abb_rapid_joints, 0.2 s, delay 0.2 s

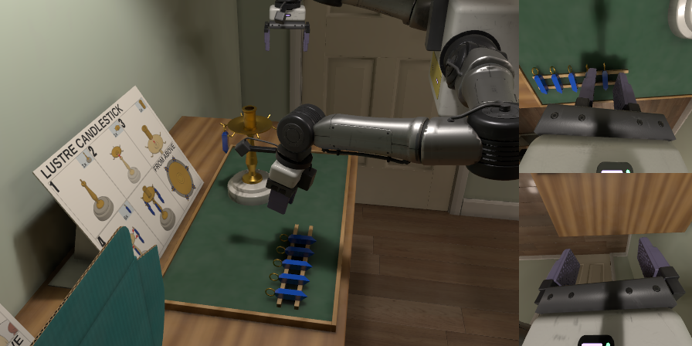R joints 100 17 -79 94 -80 101 -20, 494 -3 287, 2 3 -100, 99 15 3, 94. L joints 15 93 -21 110 -91 70 6, 424 523 123, 24 -5 -97, -23 -97 0, 30. Torso joints 384. Base. Camera 286 1350 676, 18 -84 -50, -98 -20 -3
T_ROB_R: MoveAbsJ [100.2,16.9,-79.4,94.0,-80.1,100.5,-19.7], vmax, fine, tool0;
T_ROB_R: g_MoveTo 94.0;
T_ROB_L: MoveAbsJ [15.3,92.7,-21.1,110.0,-91.2,69.7,6.1], vmax, fine, tool0;
T_ROB_L: g_MoveTo 29.9;
Set_torso [384.1];
Set_base [0.0,0.0,0.0];

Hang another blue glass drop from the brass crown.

T_ROB_L: MoveAbsJ [14.5,87.0,-20.6,109.3,-95.2,83.5,18.1], vmax, fine, tool0;
Set_base [-0.2,0.0,0.0];
